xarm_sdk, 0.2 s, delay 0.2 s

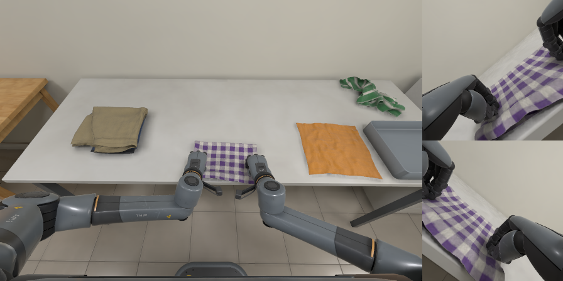R 496 -154 818, 38 0 -92, 92 1 38, 0, tips 16 45 122, 24 53 125, 6 52 124, -13 48 121. L 509 37 820, 38 -2 -93, -92 7 -38, 0, tips 16 -43 123, 24 -52 125, 6 -51 124, -13 -48 121. Base. Head 0 52. Camera 125 0 1464, 62 0 -78, 0 -100 0
right.set_servo_cartesian([495.7, -153.6, 818.1, 157.5, 0.5, 90.6])
right.set_gripper_position(0)
right.move_thumb(16.1, 45.0, 122.2)
right.move_index(24.0, 53.1, 124.7)
right.move_middle(5.6, 51.7, 124.0)
right.move_ring(-12.6, 47.7, 120.8)
left.set_servo_cartesian([509.3, 37.0, 819.7, -157.7, 0.6, -94.0])
left.set_gripper_position(0)
left.move_thumb(16.0, -43.4, 122.9)
left.move_index(23.9, -51.9, 124.7)
left.move_middle(5.6, -50.6, 124.2)
left.move_ring(-12.6, -47.7, 120.7)
base.move(0.0, 0.0, 0.0)
head.move(0.0, 51.7)

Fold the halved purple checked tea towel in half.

right.set_servo_cartesian([471.5, -154.2, 816.0, 157.8, 0.4, 92.4])
right.move_thumb(18.8, 55.6, 117.9)
right.move_index(23.0, 44.1, 121.4)
right.move_middle(5.6, 47.8, 122.1)
right.move_ring(-13.0, 47.5, 120.8)
left.set_servo_cartesian([480.8, 37.0, 817.2, -157.6, 0.7, -92.3])
left.move_thumb(18.5, -57.4, 117.4)
left.move_index(22.9, -42.2, 120.7)
left.move_middle(5.6, -46.9, 122.4)
left.move_ring(-13.0, -47.6, 120.7)
head.move(-0.2, 51.7)
